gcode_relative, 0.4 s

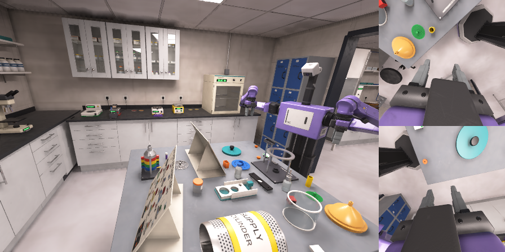R 358 -301 313, 0 0 -100, 94 -35 0, 44. L 401 329 312, 0 0 -100, -94 -34 0, 58. Base. Camera 1569 582 646, -51 -80 -32, -85 53 4

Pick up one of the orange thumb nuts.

T2 G91 G1 X-0.1 Y-0.3 Z-0.1
M100 (base) -0.5 0.1 -13.0
